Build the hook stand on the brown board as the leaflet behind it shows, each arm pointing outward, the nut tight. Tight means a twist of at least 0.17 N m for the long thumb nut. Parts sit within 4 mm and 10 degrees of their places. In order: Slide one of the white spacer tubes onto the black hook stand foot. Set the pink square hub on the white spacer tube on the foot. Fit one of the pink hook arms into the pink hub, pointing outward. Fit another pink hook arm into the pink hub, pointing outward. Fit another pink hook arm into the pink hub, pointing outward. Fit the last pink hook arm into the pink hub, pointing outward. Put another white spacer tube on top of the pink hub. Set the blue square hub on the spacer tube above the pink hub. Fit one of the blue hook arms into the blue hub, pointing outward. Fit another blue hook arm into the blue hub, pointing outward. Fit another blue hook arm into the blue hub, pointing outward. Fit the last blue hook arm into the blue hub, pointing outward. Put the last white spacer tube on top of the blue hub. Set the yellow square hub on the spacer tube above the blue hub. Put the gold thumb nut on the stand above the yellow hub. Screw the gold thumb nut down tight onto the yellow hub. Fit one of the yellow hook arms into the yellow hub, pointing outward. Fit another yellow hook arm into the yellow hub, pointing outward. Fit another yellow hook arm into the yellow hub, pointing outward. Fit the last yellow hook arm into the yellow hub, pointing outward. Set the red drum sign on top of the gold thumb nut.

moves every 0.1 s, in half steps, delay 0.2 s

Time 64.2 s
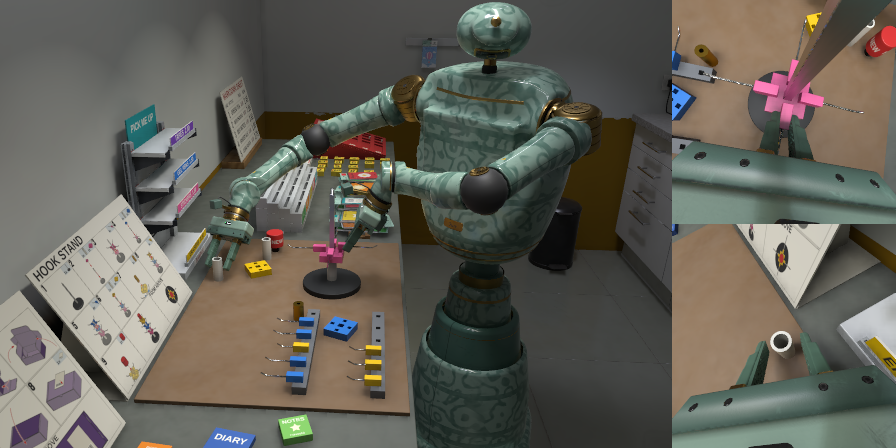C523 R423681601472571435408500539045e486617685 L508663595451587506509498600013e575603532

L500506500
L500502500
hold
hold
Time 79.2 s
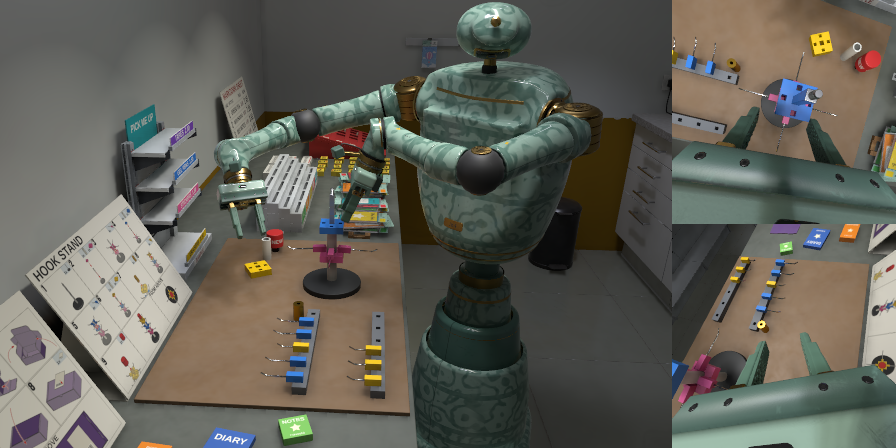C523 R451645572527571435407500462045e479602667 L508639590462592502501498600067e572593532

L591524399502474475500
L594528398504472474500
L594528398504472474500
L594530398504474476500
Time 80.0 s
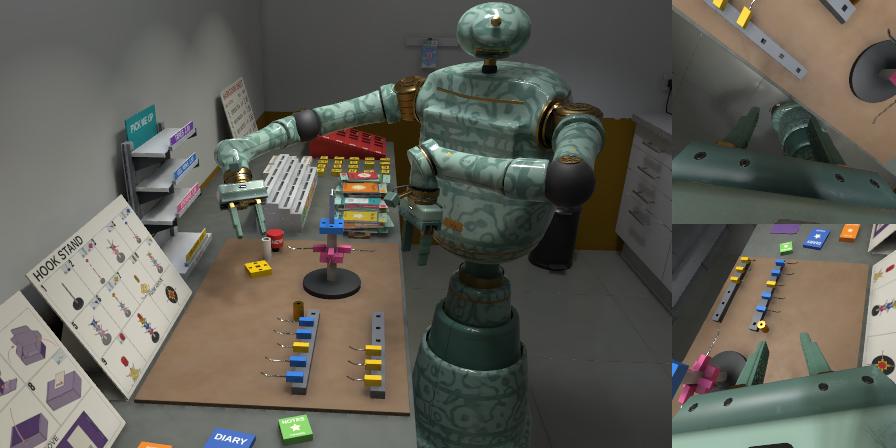C523 R452645572527571435407500462045e479602667 L546649548494600499464499593067e605590506

L591538401509474478500
L588538402511476479500
L582536411510478480500
L572534419509480484500
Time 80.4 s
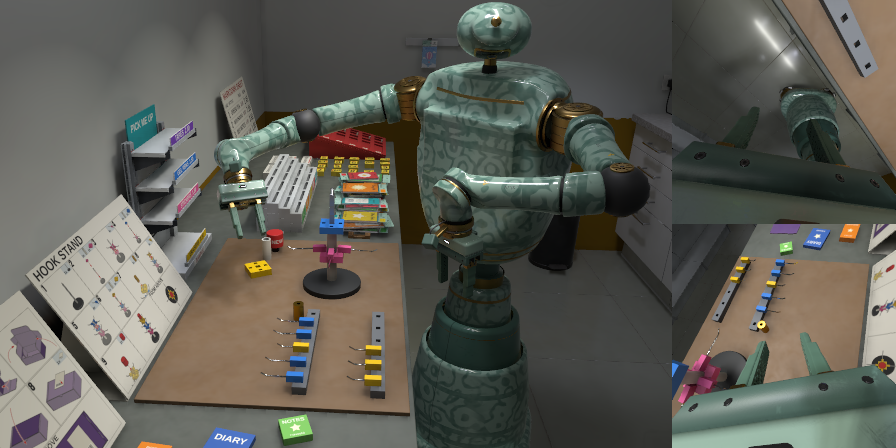C523 R452645572527571435407500462045e479602667 L566657527510599507446499584067e627592501

L556526437507484488500
L536518459506490492500
L520510478502494494500
L508502490
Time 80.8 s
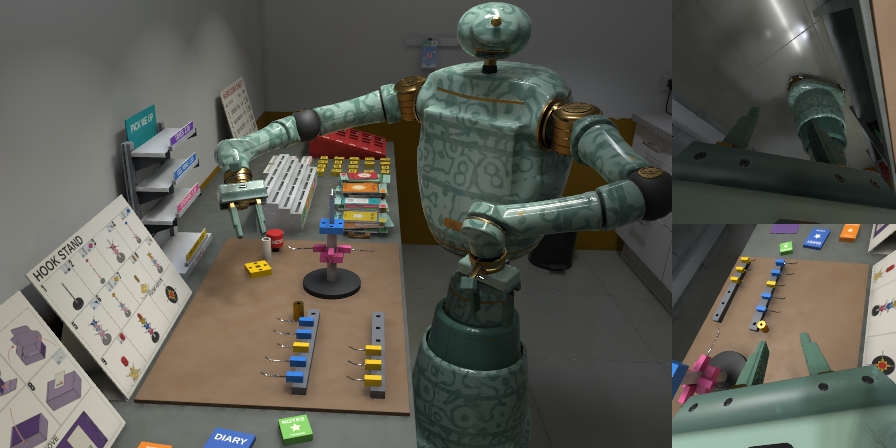C523 R452645572527571435407500462045e479602667 L579664511518597516435499576067e640593501

hold
hold
hold
B500501497
B501503490
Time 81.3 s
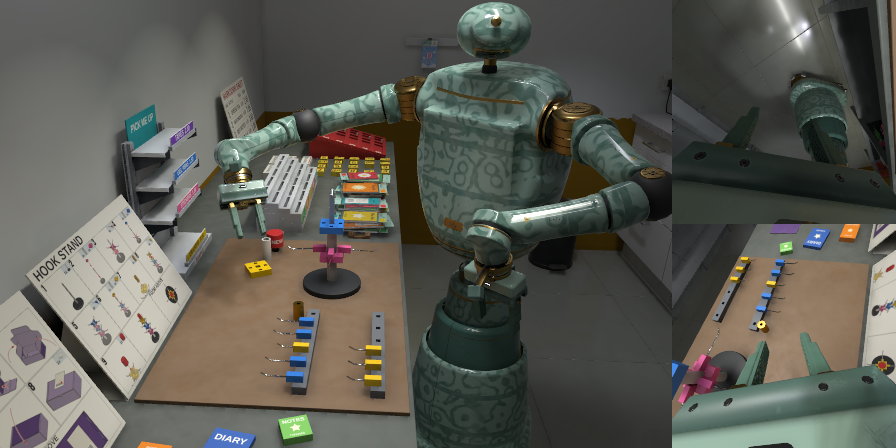C523 R452645572527571435407500462045e479602667 L581665509520597517434500575067e641594501

B503506479
B505510467
B506514456
B507516447
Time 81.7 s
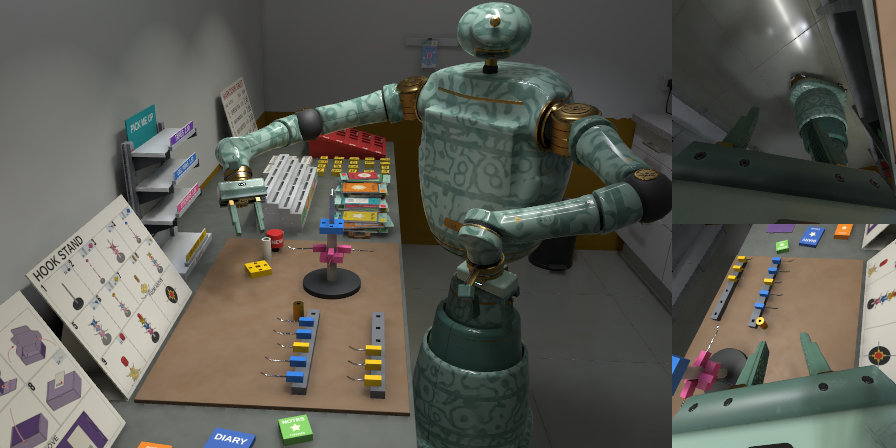C523 R450645577524571434406500466045e480602669 L576664508520597516437500578067e637594499

L502500501 B509518439
B510520432
B510522427
B511523424
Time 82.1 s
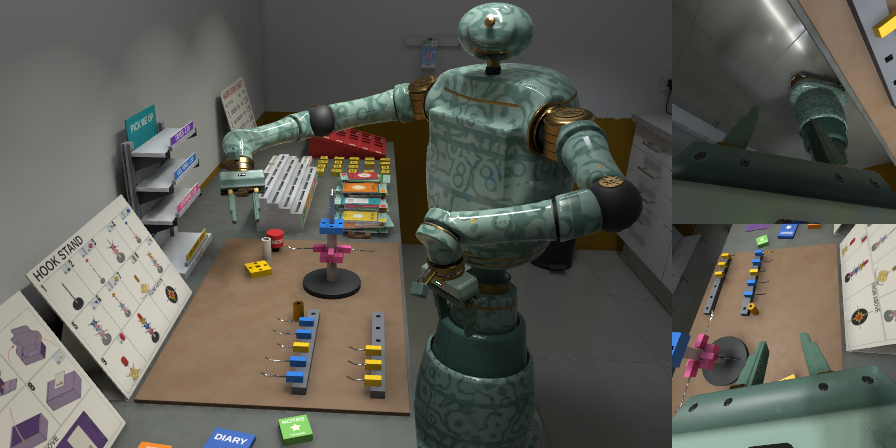C523 R444645596512571430401500483045e489602681 L557665507523597513452500588067e618594488

B512523423
B511522423
B511522425
B510521429
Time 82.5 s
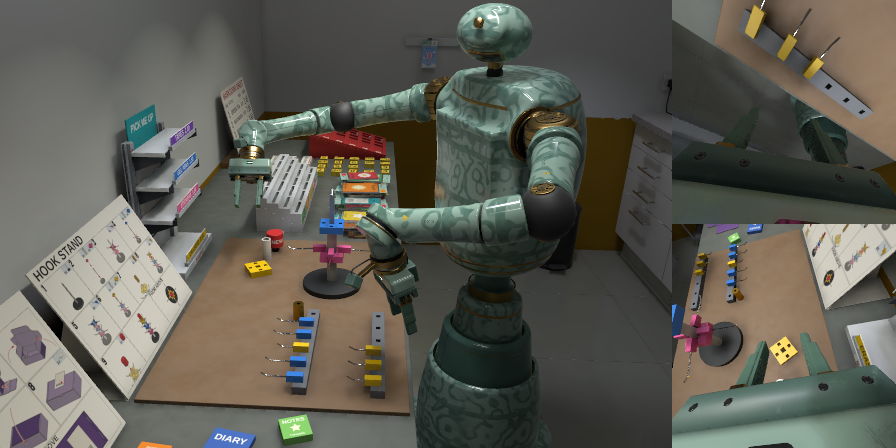C523 R443645624496571429400500506045e506602696 L532665510525597507473500596067e587594478

B509520434
B508518441
B507515450
B506512460
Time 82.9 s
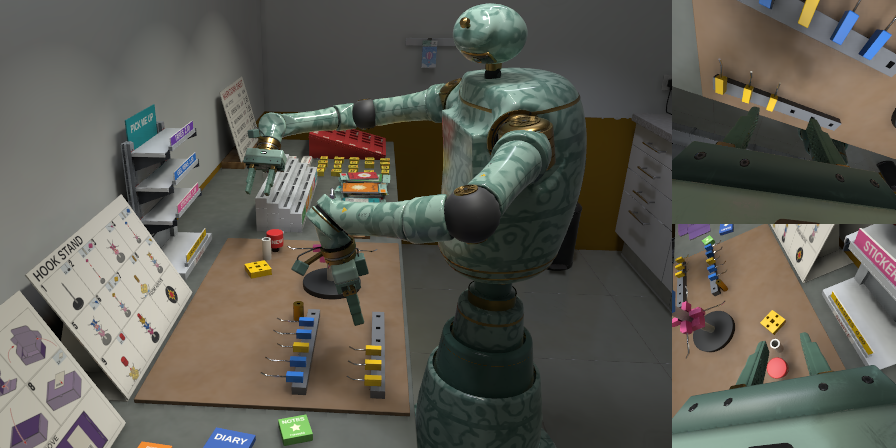C523 R447645648481571432404500527045e524602706 L510665519526597501494500600067e556594476

B504509470
B503506481
hold
hold
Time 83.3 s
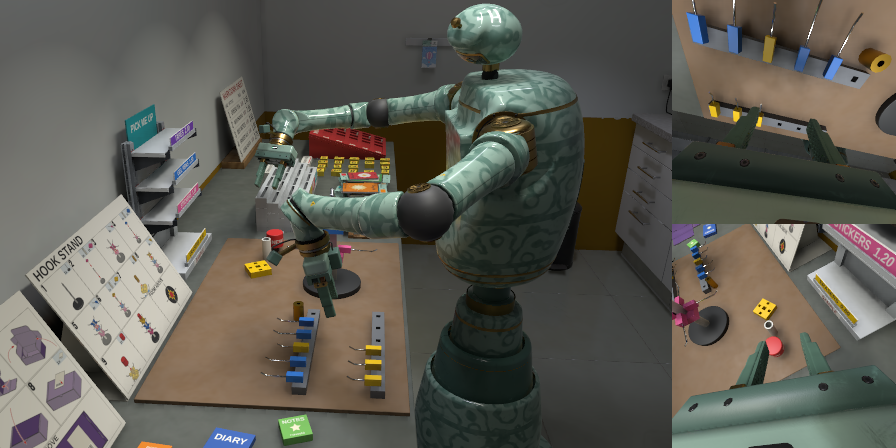C523 R451645661474571434407500538045e536602710 L499665525526596498505500600067e538594478

hold
hold
hold
L499508502500500500463
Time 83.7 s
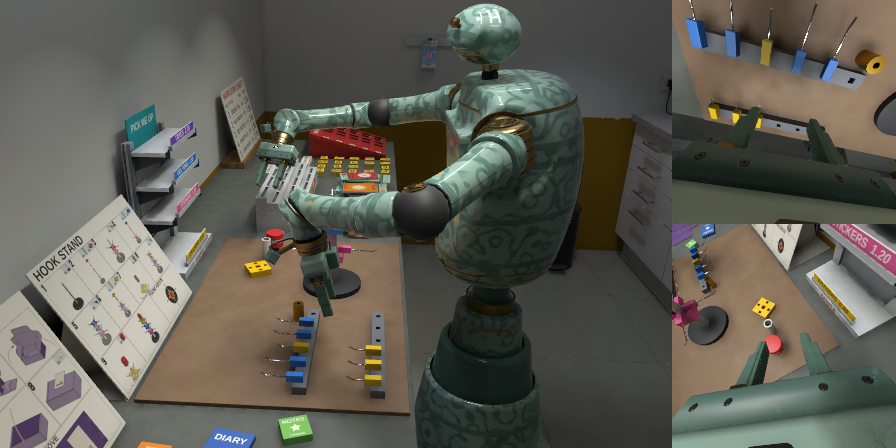C523 R451645662473571435408500538045e536602710 L498665526526597498506500600067e536594478

L498518504
L498524504
L498524504
L498524504
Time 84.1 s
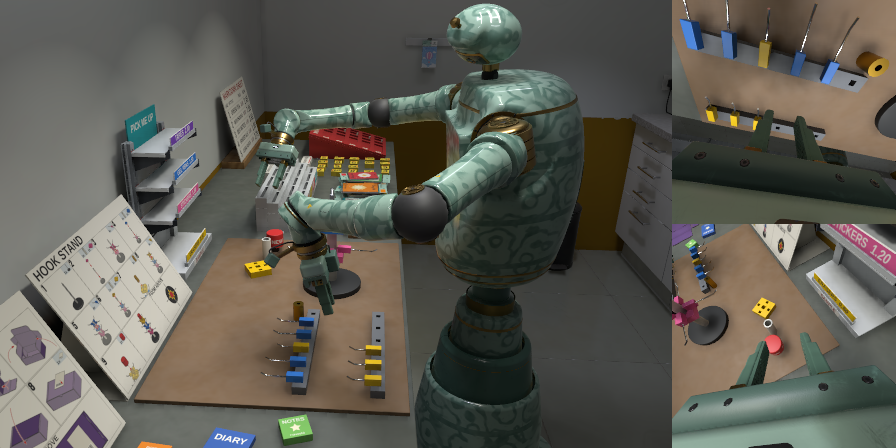C523 R451645662473571435408500538045e536602710 L498667526526596498506500600030e535595479

L497520503
L499510502
L500504500
hold
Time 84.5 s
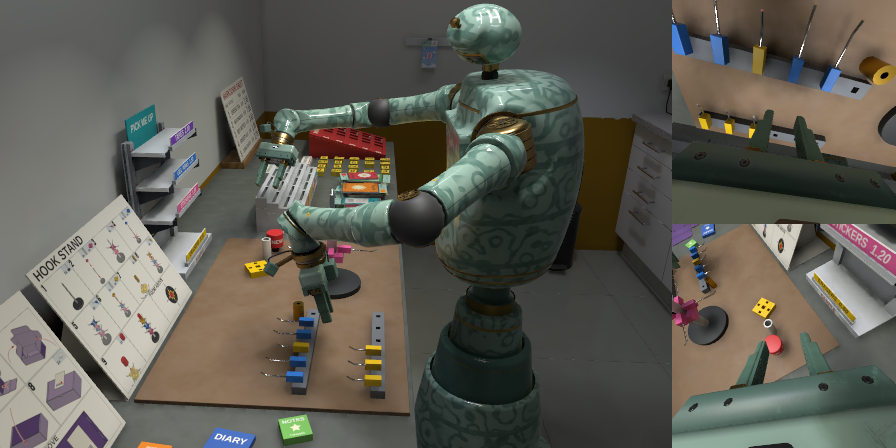C523 R451645662473571435408500538045e536602710 L497672527526596498506500600030e534597480

hold
L493502501500502500500
L480508502
L466516503502502501500
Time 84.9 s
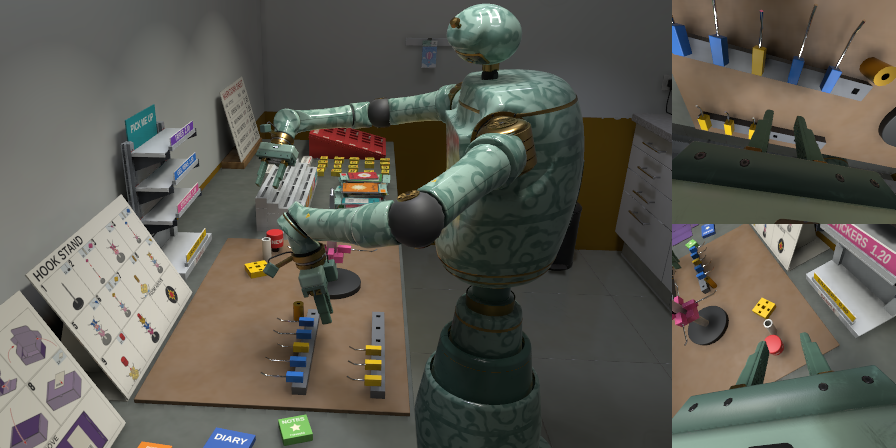C523 R451645662473571435408500538045e536602710 L497673527526597498506500600030e534598480

L455522503
L455526503
L460530503500500500500
L469530502
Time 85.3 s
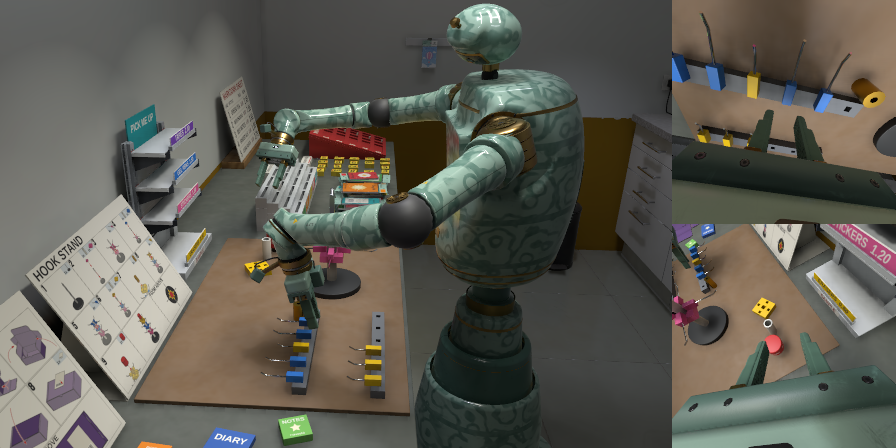C523 R451645662473571435408500538045e536602710 L489677528526597499507499600030e530600485

L478526500
L489520500
L496512500
hold
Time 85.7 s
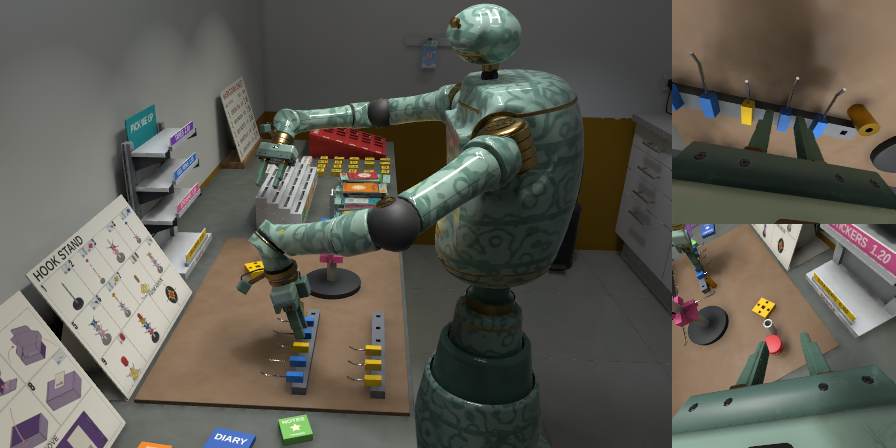C523 R451645662473571435408500538045e536602710 L483683528527596499507499600030e526604491

hold
hold
L502500501500500500470
hold
hold
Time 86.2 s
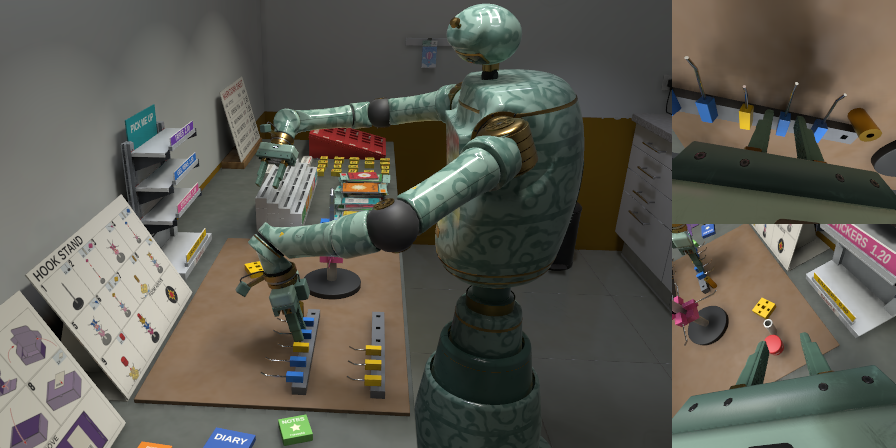C523 R451645662473571435408500538045e536602710 L483684528526597499507499600030e526605492

hold
L501496498
L501494498
L500486500
L500478500
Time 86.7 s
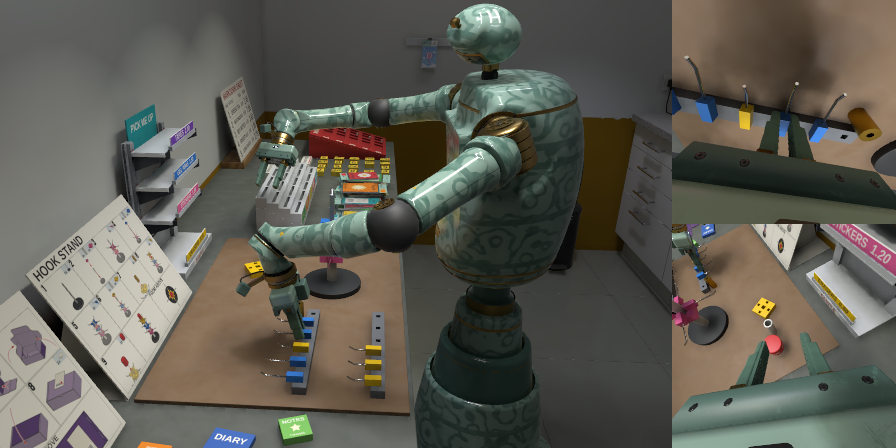C523 R451645662473571435408500538045e536602710 L483684528526596499507499600013e526605492

L501468503
L502460505
L503450514501494498500
L503442529501486498500
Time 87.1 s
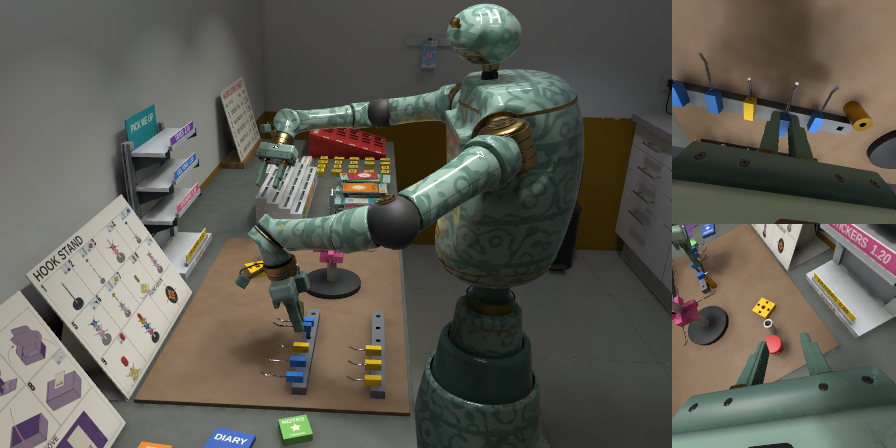C523 R451645662473571435408500538045e536602710 L483679528526597499507499600013e526603491

L505434552501474498500
L504428575501460498500e479458515
L504426590501444498500e476454521
L503426598501430498500e478456521
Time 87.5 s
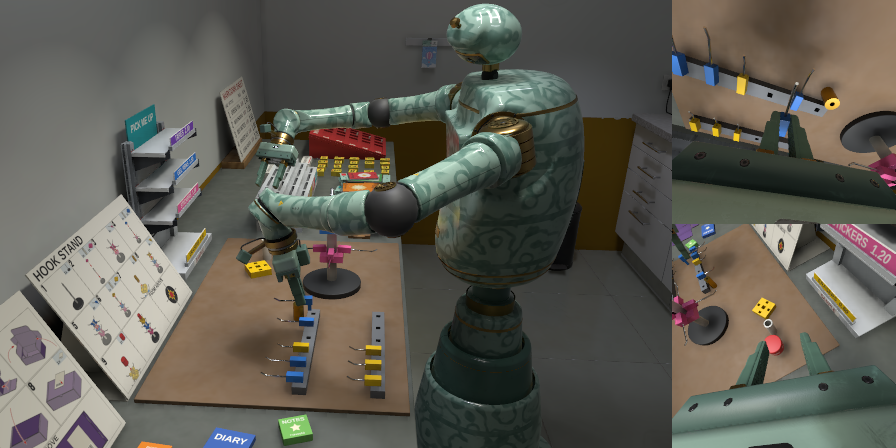C523 R451645662473571435408500538045e536602710 L483665537527596503492499600013e525597490

L503430598501422498500e483458519
L502436596503416499500e487460516
L500442593502412501500e489460515
L504452590499410502500e487460521
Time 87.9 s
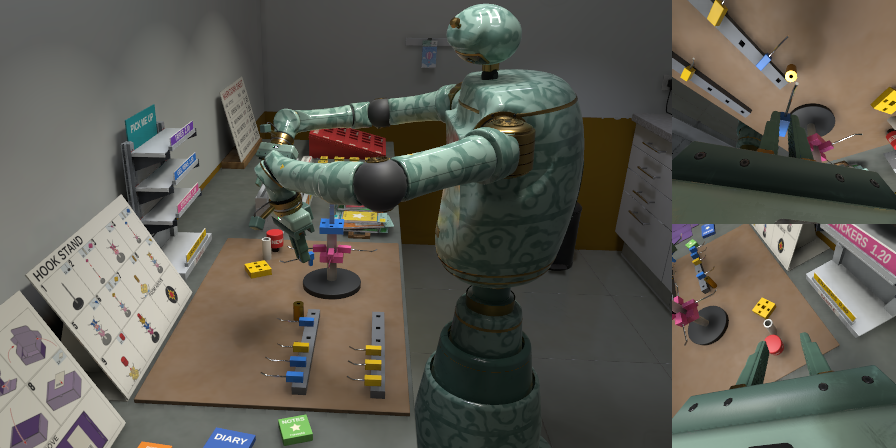C523 R451645662473571435408500538045e536602710 L484650558523596517442500582013e520587495

L504462584499416502500e488460523
L504472575499428502500
L504480558500442500500
L506490539500460500500
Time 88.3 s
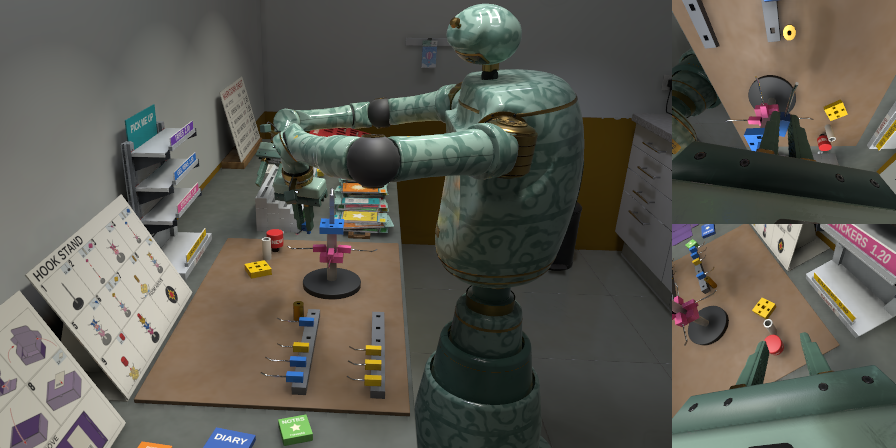C523 R451645662473571435408500538045e536602710 L484640577508596526405500531013e517578499

L503494523500478500500
hold
hold
hold
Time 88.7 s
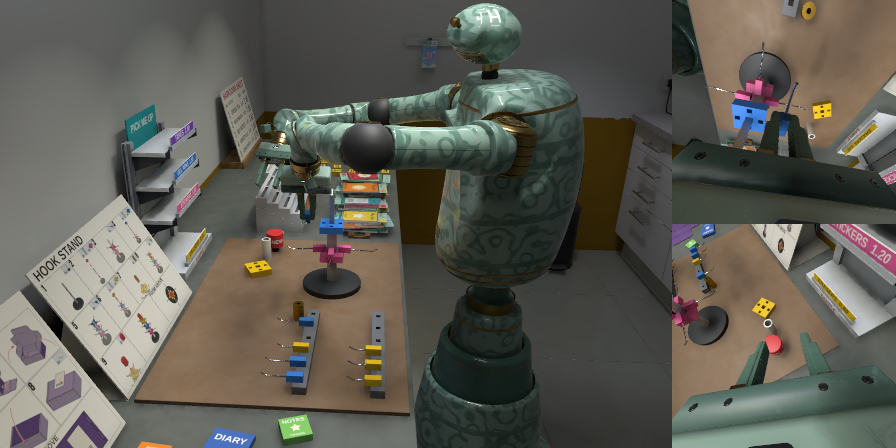C523 R451645662473571435408500538045e536602710 L485638585502597526400500506013e515574505

hold
L511500500
L523500501
L538500503
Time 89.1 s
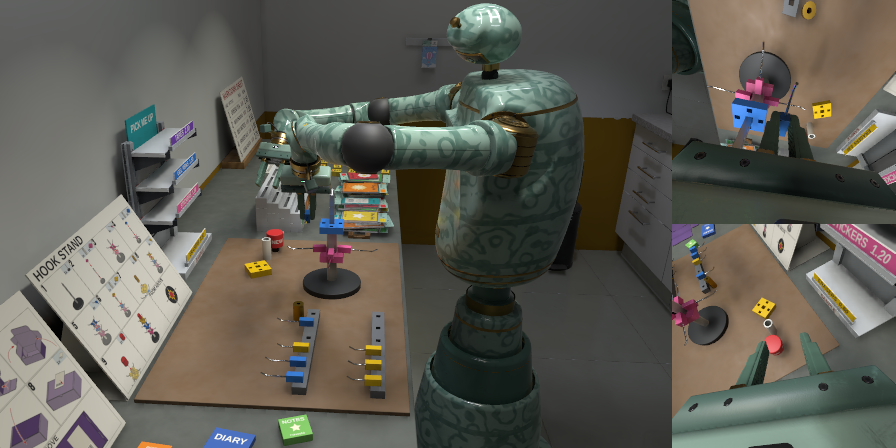C523 R451645662473571435408500538045e536602710 L485638585502597526400500506013e515574505

L550500505501500498500
L552500506
L545502506503498499500
L529506503
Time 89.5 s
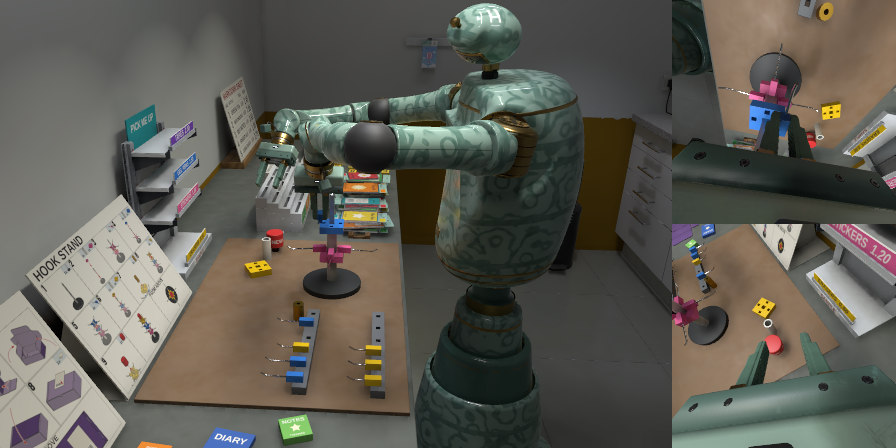C523 R451645662473571435408500538045e536602710 L494639585502596526400501506013e516573503

L513510501
L504512500
L502512501
L502510501
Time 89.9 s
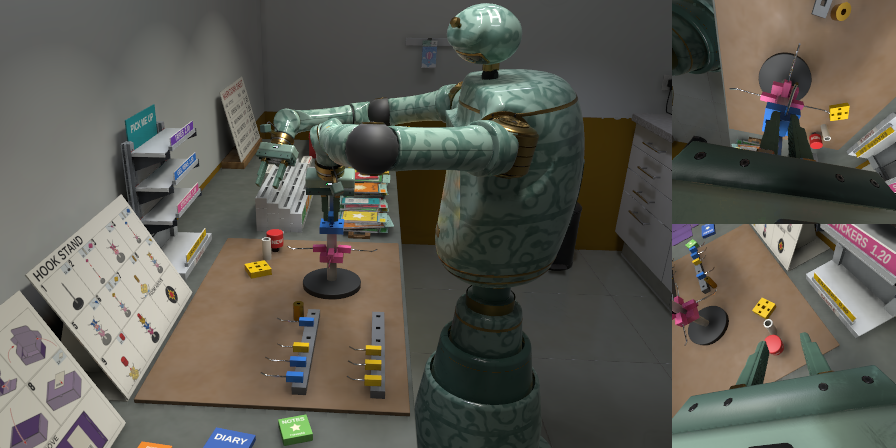C523 R451645662473571435408500538045e536602710 L499640586502596527400501505013e516573501

L503506499
hold
L500500500
hold
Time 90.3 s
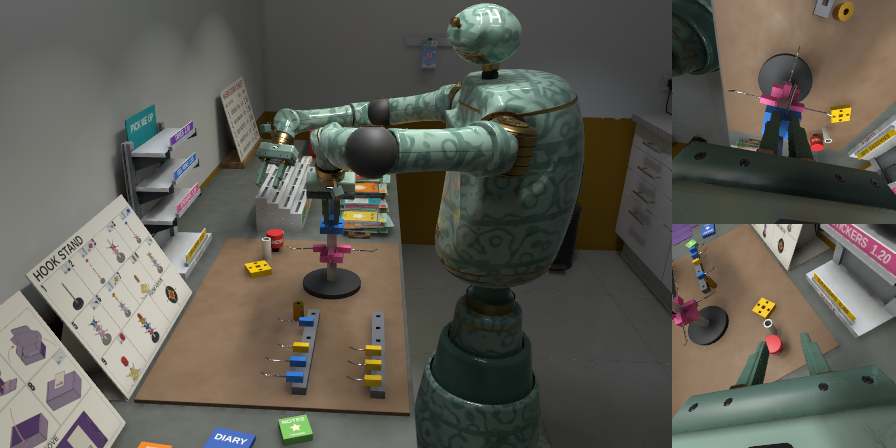C523 R451645662473571435408500538045e536602710 L499642586502596527400501505013e516575502

hold
L500502500
L500504500
L503508499
L503510499
L500510500
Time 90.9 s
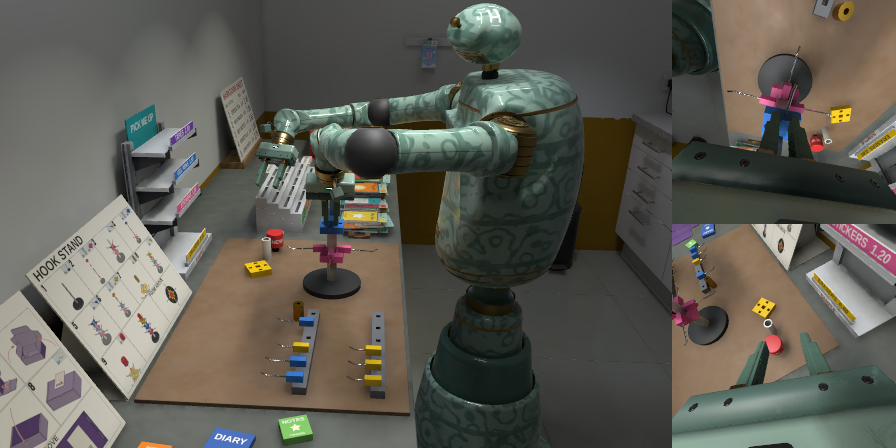C523 R451645662473571435408500538045e536602710 L499643586502596527400501505013e516575502

L500506500
hold
hold
L502500501500500500517
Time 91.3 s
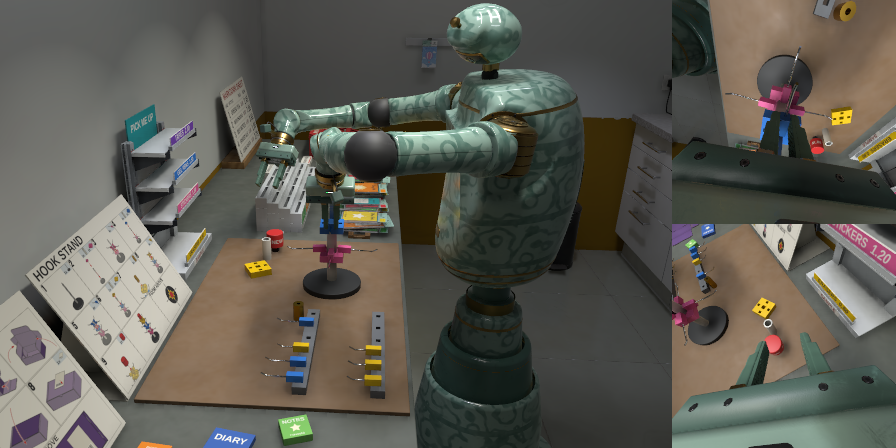C523 R451645662473571435408500538045e536602710 L499645586502596527400501505013e516576502

hold
hold
hold
L501498498
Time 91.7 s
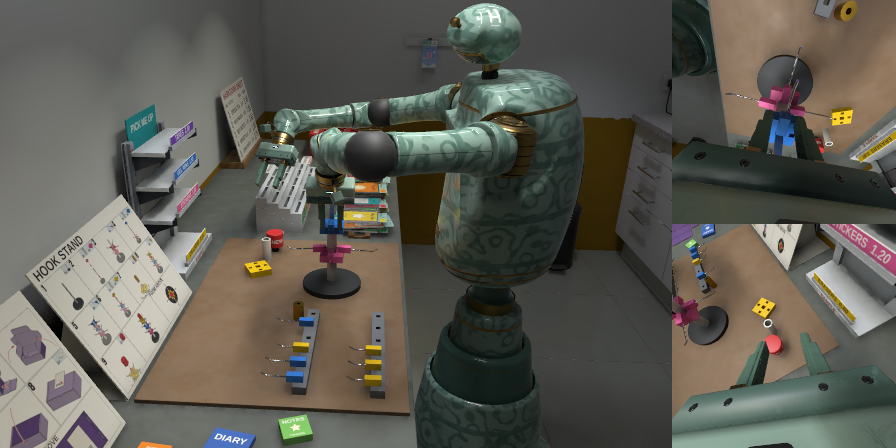C523 R451645662473571435408500538045e536602710 L499645586502596527400501505030e516577502

L501492498
L502484496
L501474492
L497466486498498499500
L488462471494486500500
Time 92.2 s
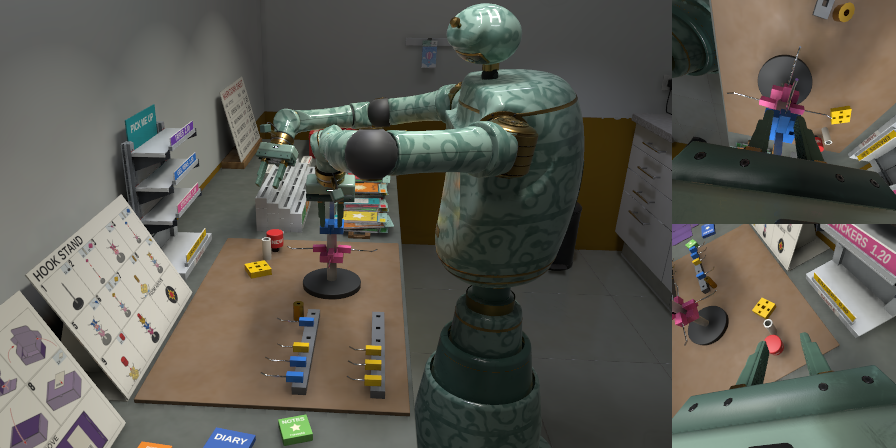C523 R451645662473571435408500538045e536602710 L499643585502596527400501505030e516576501

L479464457489472500500
L469478439484454498500e517456485
L460494425478438495500
L455516414475426492500
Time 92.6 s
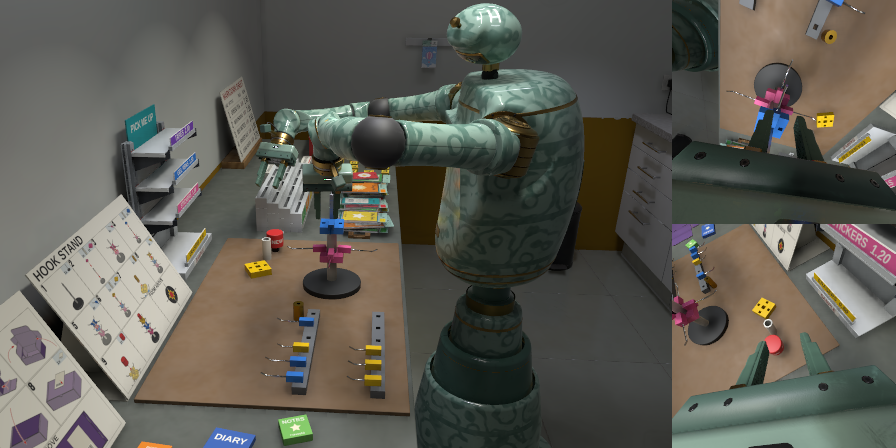C523 R451645662473571435408500538045e536602710 L496636578499598522401501490030e519570498

L455538410474418489500
L458558413475416483500
L466574419478416480500
L478590428482418480500
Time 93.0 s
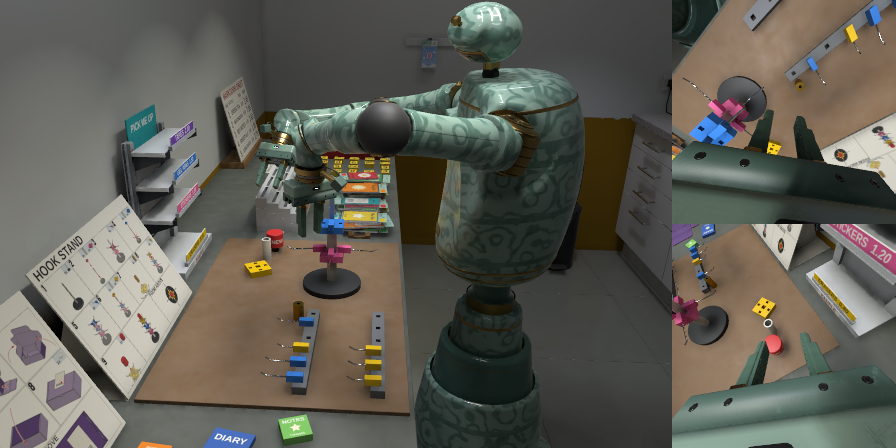C523 R451646662473571435408500538045e537601710 L486641559500600502422502437030e521564497

L487598438487424479500e483560510
L494594452491436481500e487570505
L499584465493450484500e494572500
L503560477497468492500
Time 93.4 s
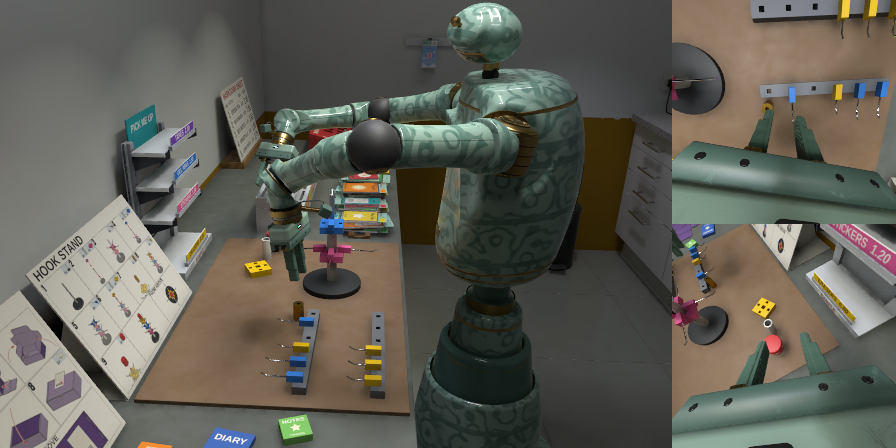C523 R451646662473571435408500538045e537602710 L481661545519598495472501404030e517572500

L503540486499482497500
L502518494
hold
L500498500500500500500
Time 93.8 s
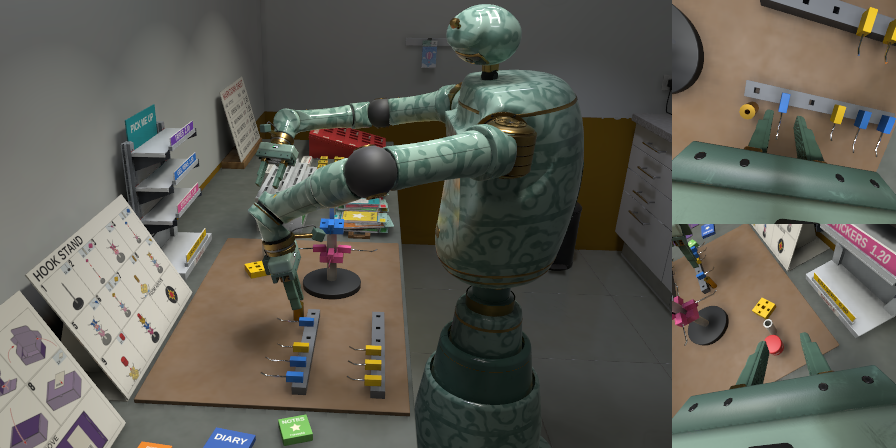C523 R451645662473571435408500538045e536602710 L481673540526597498494500400030e516584500

hold
hold
L504508502
L507518503503502499500
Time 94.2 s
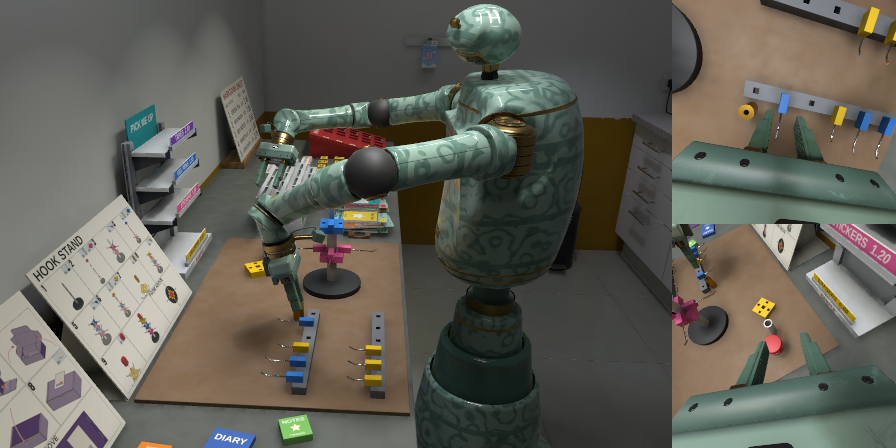C523 R451645662473571435408500538045e536602710 L481673540526597498494500400030e516584501

L510530502
L511538500
L511536500
L511530500
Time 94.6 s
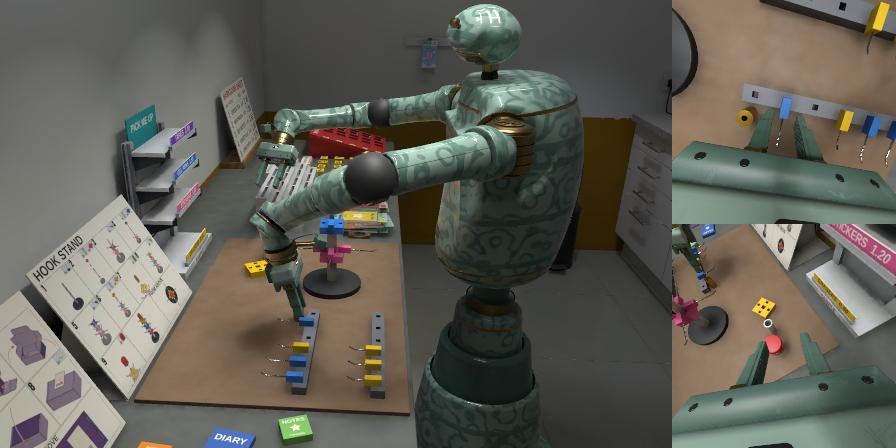C523 R451645662473571435408500538045e536602710 L483678541526596499493501400030e516587501

L506520500
L504512500
hold
hold
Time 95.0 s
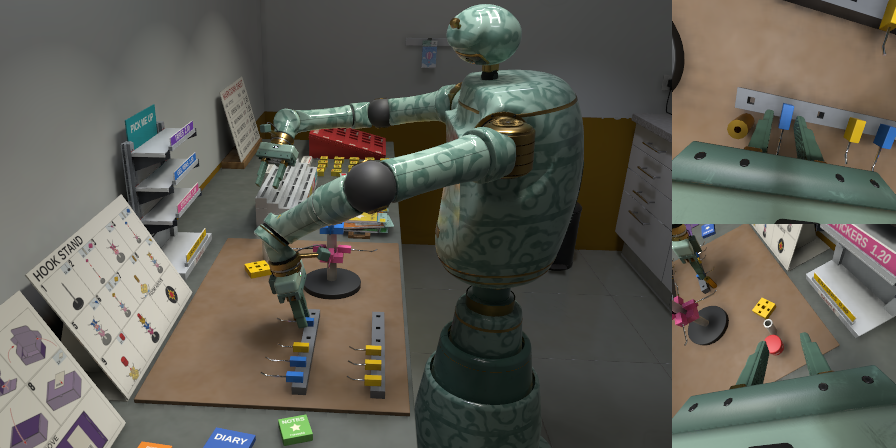C523 R451645662473571435408500538045e536602710 L484684541526596499493501400030e516591501

hold
L500500500500500500470
hold
hold
hold
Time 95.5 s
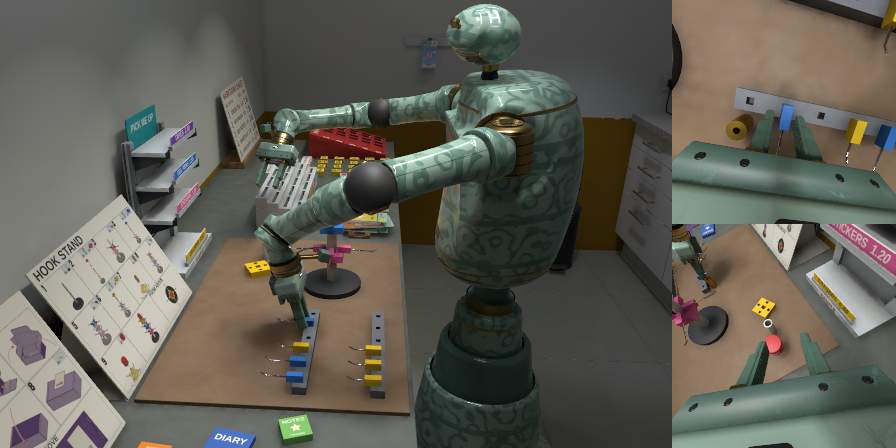C523 R451645662473571435408500538045e536602710 L484685541526597499493501400014e516591501

hold
L501498498
L501496498
L502492501
L502484501
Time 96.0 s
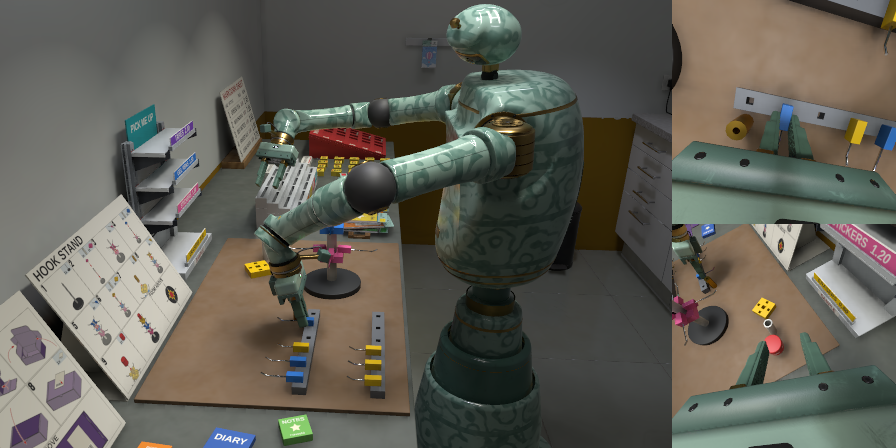C523 R451645662473571435408500538045e536602710 L484684541526596499493501400013e516591501

L502476501
L499466502
L498454506502498501500
L494442519500500504500
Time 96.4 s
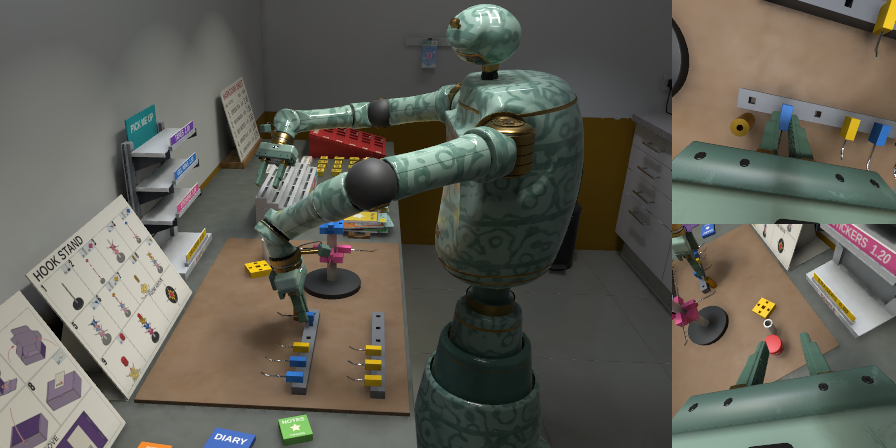C523 R451645662473571435408500538045e536602710 L484681541526597499493501400013e517589500

L487434538501500509500
L481428561501500509500
L477422581500498511500
L477418597500498511500e477448560
